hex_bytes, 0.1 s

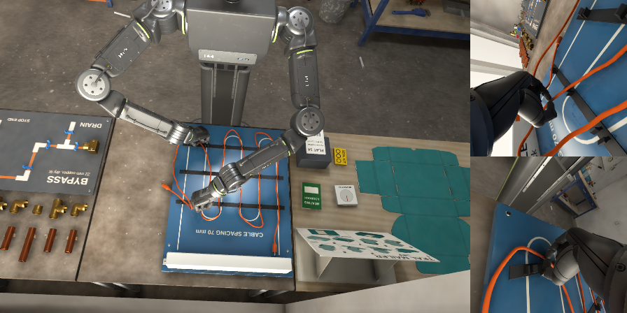R -45 1116 631, 12 99 -11, 66 0 75, 0, tips 14 29 90, 16 42 92, 6 37 55, -8 34 49, -18 33 44. L -28 1087 343, -1 91 -42, 100 0 -3, 0, tips 15 -31 91, 16 -45 92, 5 -37 54, -9 -35 48, -18 -34 44. Base. Camera 1137, 8 89 46, 100 -9 0

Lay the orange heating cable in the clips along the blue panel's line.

7DB81576381A8048A8FFF80080080080080080080080D7F48008008008008008007F17FD7D1800800800FE9800800800800800800800800800800800800800800800800800800
